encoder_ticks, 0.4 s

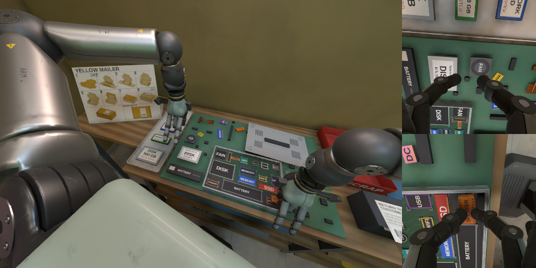R joints 115 32 -111 134 -71 9 -5, 382 -123 62, 2 0 -100, -97 -26 -2, 4, tips 0 -12 145, 23 87 141, 0 10 147, -23 86 141. L joints 136 58 -128 120 -81 20 -23, 447 332 134, 0 0 -100, 98 20 0, 21, tips 0 20 145, 23 -102 130, 0 -18 146, -23 -102 130. Torso joints 627. Base. Head 30 48. Camera 122 41 552, 58 34 -74, 50 -86 0
3354,2407,784,3567,1245,2145,1990,4,0,-12,145,23,87,141,0,10,147,-23,86,141,3590,2709,586,3410,1132,2279,1789,21,0,20,145,23,-102,130,0,-18,146,-23,-102,130,627,0,0,2048,2392,2591

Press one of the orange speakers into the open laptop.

3342,2401,786,3568,1249,2137,2027,0,0,-7,143,23,87,140,0,3,144,-23,86,141,3590,2710,586,3410,1132,2279,1789,20,0,20,145,23,-104,129,0,-18,147,-23,-104,129,627,0,0,2048,2392,2591
